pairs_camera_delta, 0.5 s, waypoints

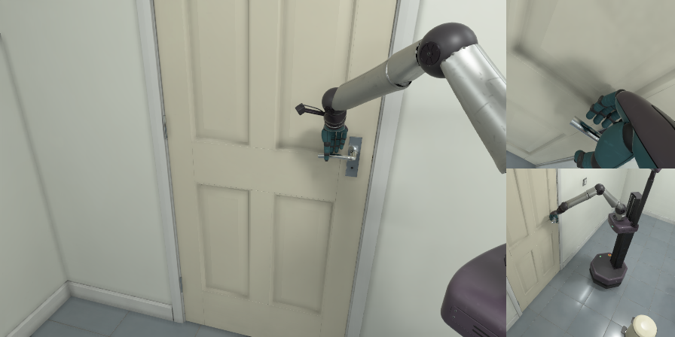R 248 -51 1172, 0 90 44, 28 -42 86, 50, tips 14 14 125, 21 79 125, 4 79 126, -12 80 122, -27 82 109. Camera 1467, 0 -91 -41

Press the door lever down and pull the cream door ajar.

position x=+15 y=+86 z=+29 rotation rx=-4.4 ry=+5.2 rz=-11.8 grip=+1 thumb thumb_x=+0 thumb_y=+0 thumb_z=+0 index index_x=+0 index_y=+0 index_z=+0 middle middle_x=+0 middle_y=+0 middle_z=+0 ring ring_x=+0 ring_y=+0 ring_z=+0
